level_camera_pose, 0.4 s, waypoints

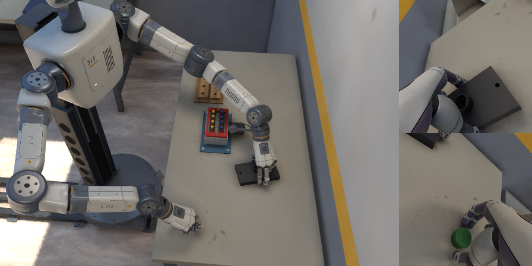R -47 1123 518, 1 100 0, 100 -1 -8, 50, tips 15 15 124, 24 79 125, 6 79 125, -10 40 66, -21 39 60. L 222 1124 736, 1 100 -1, -21 1 98, 87, tips 15 4 124, 23 -97 127, 6 -99 125, -10 -40 66, -21 -39 59. Base. Camera 1144, 0 77 63, 100 0 0
R488781379501600500600499492050t500500500i500500500m500500500r500500500l500500500 L556781434501600499479501598087t500500500i500500500m500500500r500500500l500500500 B500500500

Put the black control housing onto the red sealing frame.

Rr500500499 L555781434500600499479501598086t500499500i501493498m500508500
